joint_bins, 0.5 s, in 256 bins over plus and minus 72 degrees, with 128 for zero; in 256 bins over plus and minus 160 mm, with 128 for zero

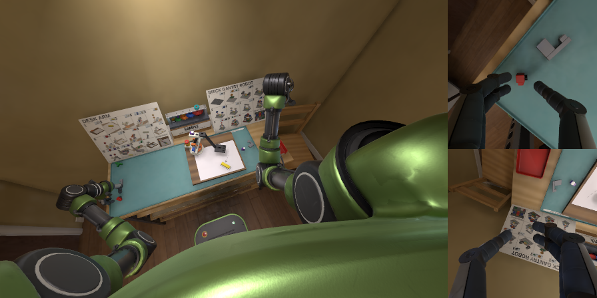R joints 18 20 123 -35 -92 -137, 557 -453 364, 34 -19 -92, -24 93 -28, 34, tips 0 -26 145, 12 25 147, -12 25 146. L joints 40 8 91 35 -93 89, 462 474 62, 3 14 -99, 61 -79 -9, 37, tips 0 28 146, 12 -26 147, -12 -26 147. Torso joints 761. Base. Camera 96 -23 890, 47 -16 -87, -33 -94 0

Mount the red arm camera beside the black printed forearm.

128 128 128 128 128 128 68 128 128 128 128 128 128 128 128 128 130 132 118 131 126 123 75 128 128 128 128 128 128 128 128 128 128 128 128 128
